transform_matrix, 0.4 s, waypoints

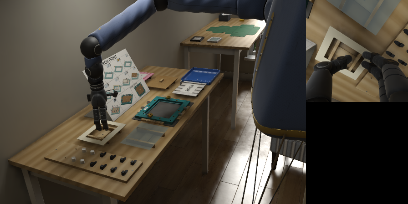R 809 -95 89, -1 -1 -100, -30 95 0, 28, tips 0 -26 176, 15 24 178, -15 24 178. Base. Camera 228 1042 773, 26 -87 -43, -96 -26 -6
matrix: -0.954 -0.298 -0.014 0.809 -0.298 0.954 -0.009 -0.095 0.016 -0.005 -1.000 0.089; gripper: 0.028; thumb: 0.000 -0.026 0.176; index: 0.015 0.024 0.178; middle: -0.015 0.024 0.178
base: 0.000 0.000 0.000

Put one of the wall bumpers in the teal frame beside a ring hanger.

matrix: -0.992 0.123 -0.009 0.852 0.123 0.992 -0.001 0.004 0.009 -0.002 -1.000 0.065; gripper: 0.027
